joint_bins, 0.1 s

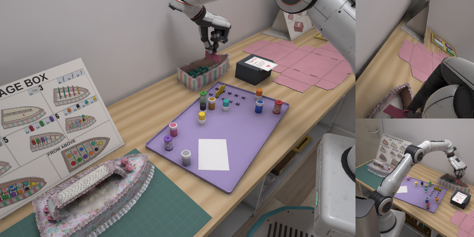R joints 25 51 56 -73 99 76, 638 -439 118, -6 -8 -99, -51 -85 10, 0, tips 21 57 176, 23 76 178, 9 64 89, -14 60 80, -31 60 72. Torso joints 485. Base. Camera 327 534 570, 36 -68 -64, -90 -42 -5

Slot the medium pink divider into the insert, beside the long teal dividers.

128 128 128 128 128 128 0 128 128 128 128 128 128 128 128 128 128 128 128 128 128 128 128 128 128 128
